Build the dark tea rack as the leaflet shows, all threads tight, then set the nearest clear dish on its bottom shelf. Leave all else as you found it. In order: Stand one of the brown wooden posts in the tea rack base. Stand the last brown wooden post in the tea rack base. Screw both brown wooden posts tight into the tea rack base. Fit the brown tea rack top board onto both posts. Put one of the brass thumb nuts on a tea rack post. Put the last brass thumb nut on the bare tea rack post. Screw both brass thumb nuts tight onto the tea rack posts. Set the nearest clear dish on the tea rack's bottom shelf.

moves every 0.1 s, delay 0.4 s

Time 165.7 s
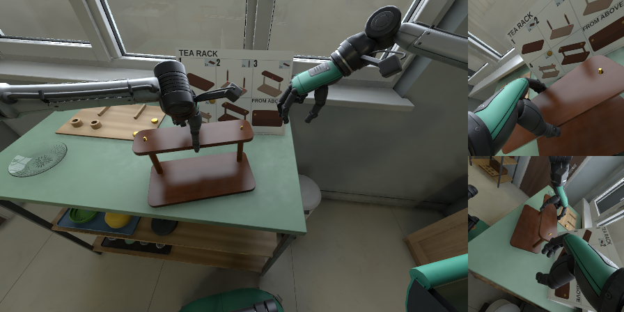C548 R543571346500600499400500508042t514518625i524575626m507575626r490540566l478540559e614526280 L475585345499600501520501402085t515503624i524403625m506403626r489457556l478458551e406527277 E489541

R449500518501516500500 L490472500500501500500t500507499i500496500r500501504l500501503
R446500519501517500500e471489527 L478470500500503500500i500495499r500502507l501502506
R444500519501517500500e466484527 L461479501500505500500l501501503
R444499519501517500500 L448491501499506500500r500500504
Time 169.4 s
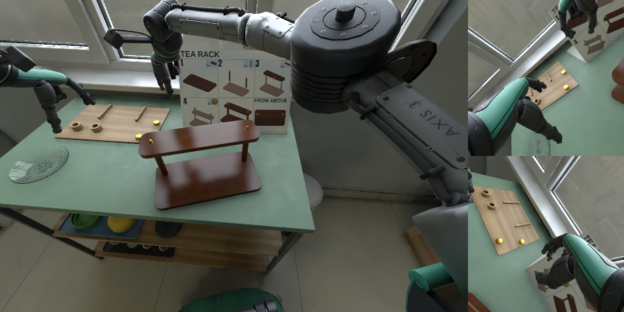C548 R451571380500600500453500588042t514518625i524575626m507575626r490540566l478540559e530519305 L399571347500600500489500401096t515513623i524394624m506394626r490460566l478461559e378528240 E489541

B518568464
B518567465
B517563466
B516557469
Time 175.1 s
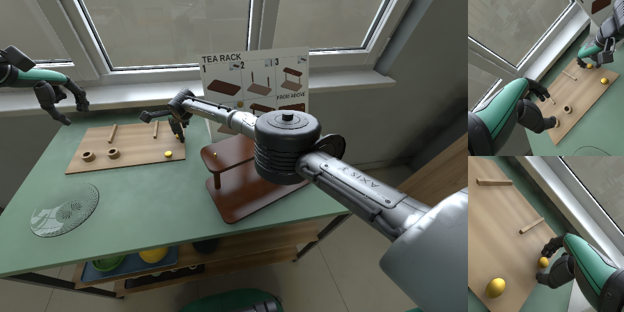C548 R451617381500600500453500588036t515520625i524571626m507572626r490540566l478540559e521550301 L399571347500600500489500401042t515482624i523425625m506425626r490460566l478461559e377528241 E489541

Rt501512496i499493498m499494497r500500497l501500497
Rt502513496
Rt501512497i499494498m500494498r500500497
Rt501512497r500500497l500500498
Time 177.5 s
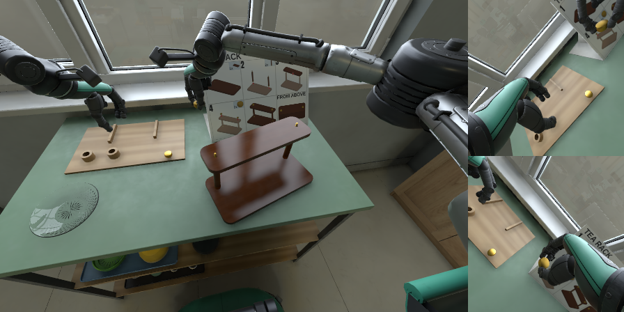C548 R476574368500600501454499589017t515530624i524562625m506563625r490542556l478542550e568528309 L420579351500600500489500401042t515482624i523425625m506425626r490460566l478461559e381529251 E489541

R531497485t500511497r500501500 L519541503e511516512
R518498491 L507540501e507516507
R508499495 L501529500
R504500497 L499518500
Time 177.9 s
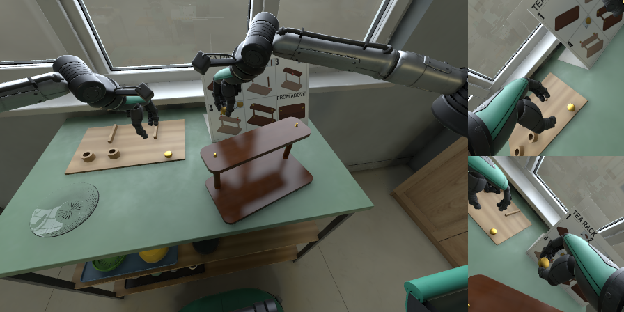C548 R498572357499600501454499589017t515530624i524562625m506563625r490542556l478542550e589528302 L441590354500600500489499401042t515482624i523425625m506425626r490460566l478461559e388531261 E489541

R502499499499500499500 L500507500
L500504499
hold
L500500500
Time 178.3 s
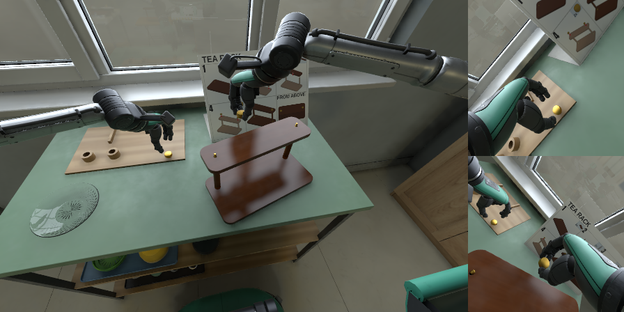C548 R508571352500600500453500588017t514530624i524561625m506563625r490543556l478542550e597528296 L446605355500600499489499401042t515482624i523425625m506425626r490460566l478461559e391537265 E489541

L500500500
hold
hold
L499505502
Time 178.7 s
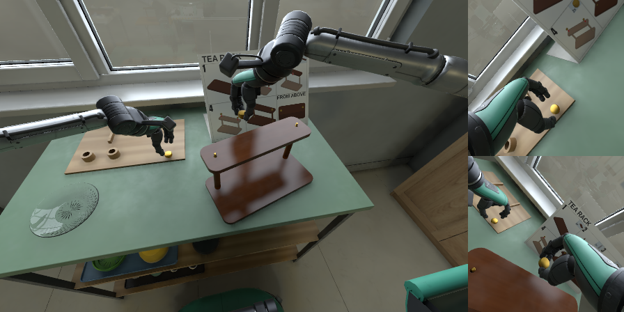C548 R508571352501600499453501588017t514530624i524561625m506563625r490543556l478542550e597528296 L446608355500600500489500401042t515482624i523425625m506425626r490460566l478461559e392538265 E489541

L497511503
L497519504
L497522504
L498520502
L499515500
L500510500
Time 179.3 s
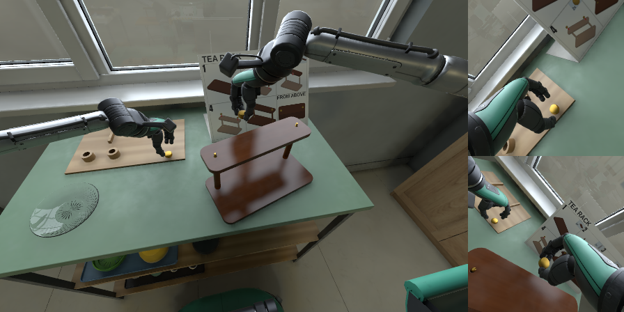C548 R508571352501600499453501588017t514530624i524561625m506563625r490543556l478542550e597528296 L446610355500600500488500401042t515482624i523425625m506425626r490460566l478461559e392540266 E489541

L500507500
L500505499
hold
Li501499501
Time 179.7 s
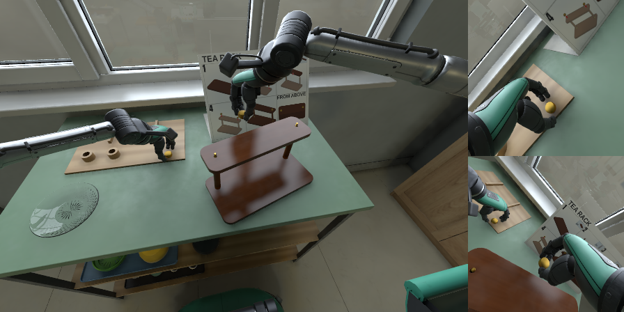C548 R508571352501600499453501588017t514530624i524561625m506563625r490543556l478542550e597528296 L445618356500600500488500401042t515482624i523425625m506425626r490460566l478461559e394543266 E489541

Lm501498501
Lt500497501i500501501m500501501
L501503497t500492500i500507500m500508500
L502501495t500488500i500512500m500512500
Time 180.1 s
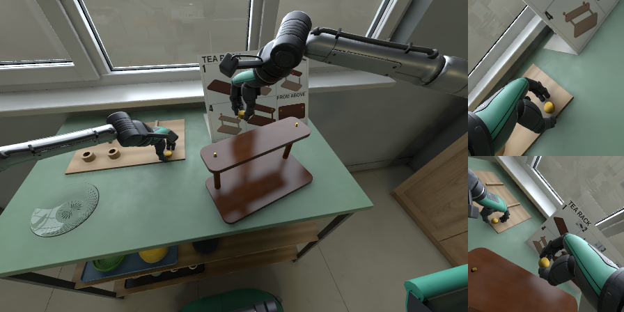C548 R508571352501600500453501588017t514530624i524561625m506563625r490543556l478542550e597528297 L445618357500600501489501401041t515482624i523425625m506426625r490460566l478461559e394544267 E489541

Lt500496499i500504499m500502499r500500499
Lt501493498i499504499m500501499r500499498l501499499
Lt501496498i499500499m500498499r500500497l501500497
Lr500500497l501500497
Rt502511498 Lt500496500i500502500m500502500r500500497l500500498
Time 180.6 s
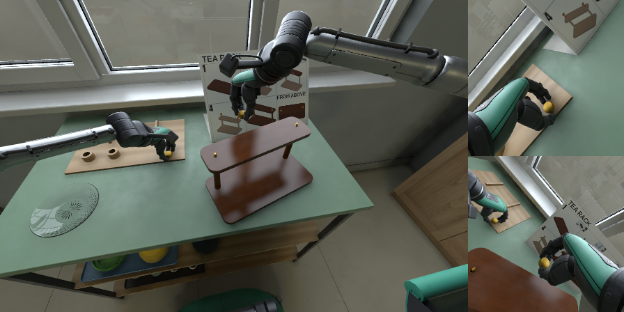C548 R508571352501600499453501588017t514530624i524561625m506563625r490543556l478542550e597528296 L445618356500600501489501401027t515475625i524432626m506434625r490460566l478461559e393544266 E489541

Lt500496500i500503500m500502500r500500497l500499498
Lt500495499m500503499l500499498
Rt502510497 Lt500493498i500505499m500504499r500499497l500499498
Rt501508497i498495498m500495498 Lt500492498i500506499m500505499l500499498
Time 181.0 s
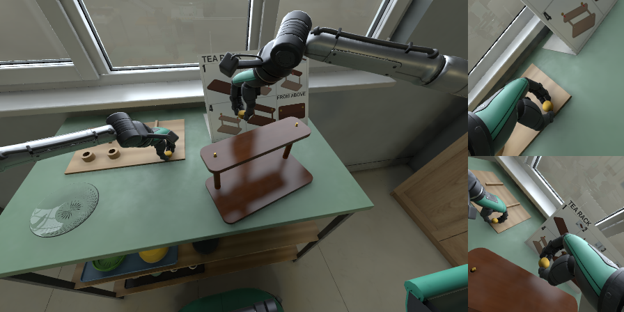C548 R508571352501600499453501588017t514530624i524561625m506563625r490543556l478542550e597528296 L445618356500600500489500401023t516471623i523432625m506433624r490460563l479461557e393544266 E489541

Rt501507498m500496498 L500500500t501492498i499507499r500499498l500499498
Ri499496499 L500495499t501491498m500505499r500499498l500499498
Rt501511497i499495498m500495498 L500488499t501490497i499507498m500505498r500499498l500499498e498491500
Rt501513496i499494498 L500474500m500506498r500499498
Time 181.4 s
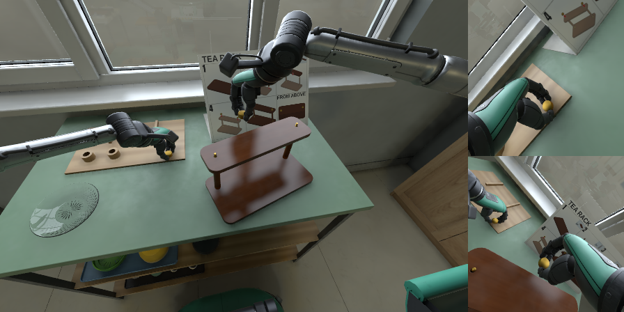C548 R508571352501600499453501588018t515529624i524561625m506563625r490543556l478542550e597528296 L445618356500600500489500401020t515468623i524433625m506434624r490460560l478460554e393544266 E489541

Rt501514497i499493498m500494498 L500462500t501489497i499507498r500499498
Rt501513497 L499453498
L500448497
L500446497e495477495
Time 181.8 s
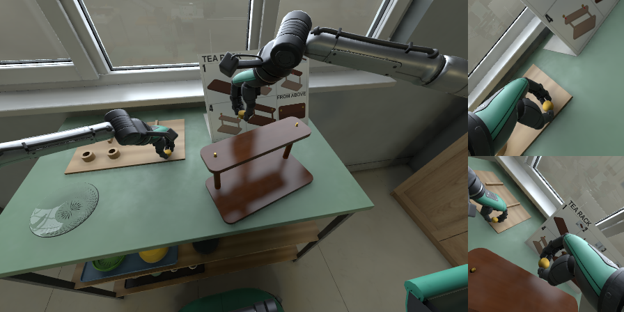C548 R508571352501600499453501588018t515529624i523561625m506563625r490543556l478542550e597528296 L445615355500600500489500401018t515468623i524435625m506436624r490458558l478458552e393542266 E489541

Rt500511497m500494498 L500446496e495476494
Rt500510497i499494498 L499449489e493478491
Rm500495498 L498455480
Rt501509498 L497465471499500500500
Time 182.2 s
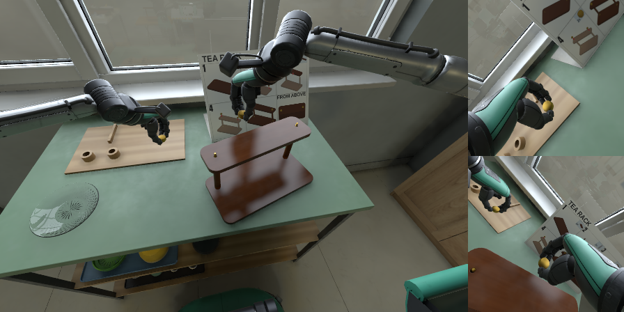C548 R508571352501600499453501588018t515530624i524561625m506563625r490543556l478542550e597528296 L445596355500600500489500401018t515469623i523435625m507436624r490458556l478458551e390536264 E489541

Ri499495499 L496476467
Rt501510497 L497487472499499500500
Rt501511497 L499494482
Rt501510497 L500498492499500500500
